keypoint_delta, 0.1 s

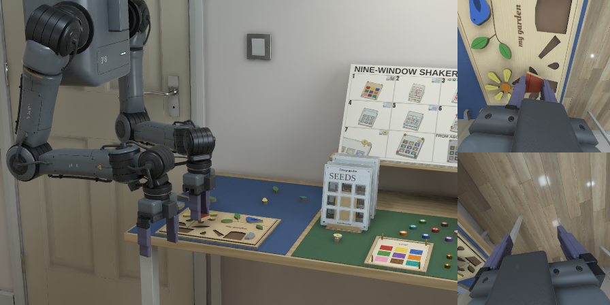R -172 656 1580, 0 100 0, -55 0 -84, 94. L -84 672 1839, 0 100 0, -51 0 -86, 33. Base. Camera 720, 0 26 97, 100 0 0

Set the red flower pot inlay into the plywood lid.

R500500500 L469506479519500527481500473
